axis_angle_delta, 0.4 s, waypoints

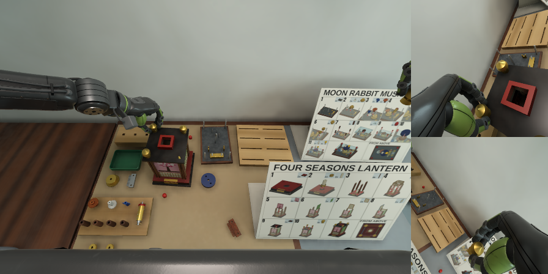R 353 -395 455, 0 0 -100, 92 40 0, 18, tips 15 28 124, 23 61 126, 6 61 126, -10 43 56, -22 42 51. L 462 175 214, 1 1 -100, -76 65 0, 18, tips 15 -30 124, 24 -62 126, 7 -63 125, -10 -42 56, -22 -40 52. Base. Head 0 55. Camera 94 -1 681, 57 0 -82, 0 -100 0

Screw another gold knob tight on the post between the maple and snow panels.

right position: 0.0 -0.1 0.0; rotation: -0.16 0.81 -0.56 0.5; gripper: 0.3; thumb: 0.1 1.0 -0.2; index: -0.1 -0.6 -0.2; middle: 0.0 -0.6 -0.2; ring: 0.0 0.0 0.0; little: 0.1 -0.1 0.1
left position: 0.2 0.1 0.0; rotation: 0.00 -0.01 -1.00 17.5; gripper: 0.4; thumb: 0.0 -1.1 -0.3; index: -0.1 0.6 -0.2; middle: -0.1 0.3 -0.1; ring: -0.1 -0.2 -0.1; little: 0.0 -0.1 -0.1
base: 0.0 0.0 0.0
head: -0.2 -0.1
